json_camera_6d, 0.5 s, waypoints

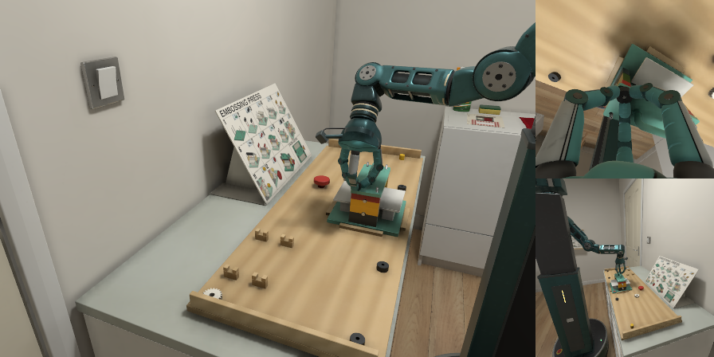R 215 11 919, 2 91 42, 44 -38 81, 16, tips 0 -17 150, 14 8 151, -14 8 150. Base. Camera 528, -1 -91 -42
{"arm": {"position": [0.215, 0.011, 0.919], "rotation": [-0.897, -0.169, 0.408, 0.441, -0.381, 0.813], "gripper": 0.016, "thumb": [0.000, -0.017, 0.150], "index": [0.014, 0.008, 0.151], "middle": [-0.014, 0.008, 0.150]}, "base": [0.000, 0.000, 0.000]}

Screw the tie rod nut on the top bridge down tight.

{"arm": {"position": [0.214, 0.010, 0.918], "rotation": [-0.300, -0.393, 0.869, 0.954, -0.139, 0.267], "gripper": 0.012, "thumb": [0.000, 0.007, 0.136], "index": [-0.016, -0.009, 0.127], "middle": [0.016, -0.009, 0.128]}, "base": [0.000, 0.000, 0.001]}
